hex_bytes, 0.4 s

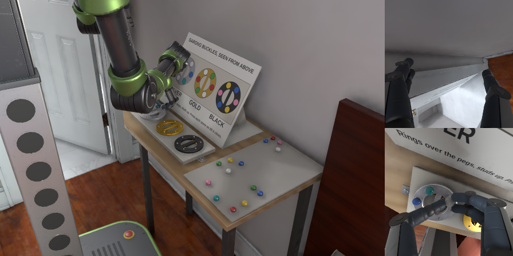R -118 704 1242, 0 100 0, 87 0 -50, 9, tips 0 -14 129, 12 13 131, -12 11 131. L -303 490 1813, 9 66 75, 16 73 -66, 126, tips 0 75 145, 12 -74 147, -12 -74 147. Base. Camera 749, 0 54 84, 100 1 0

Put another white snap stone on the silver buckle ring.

8007E48C0800800800F60800800800800800800800800800800800800800800800000800800800800800800800800800800800800
